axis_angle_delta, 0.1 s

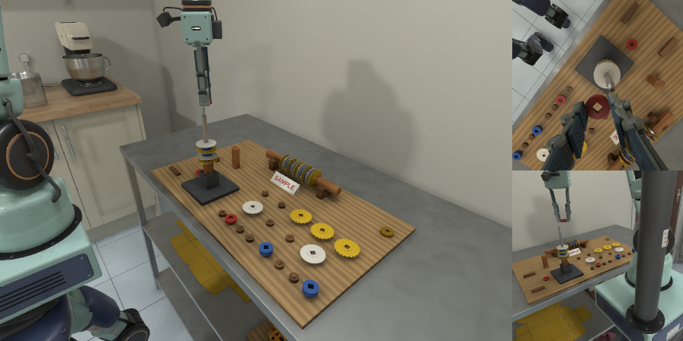R 440 96 308, 0 -1 -100, 58 81 -1, 30. Base. Camera 92 -548 510, 54 68 -50, 79 -62 1

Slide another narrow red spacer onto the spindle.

position: 0.4 2.1 -0.5; rotation: 0.30 0.19 0.93 1.9; gripper: 2.1
base: 0.0 0.0 0.0
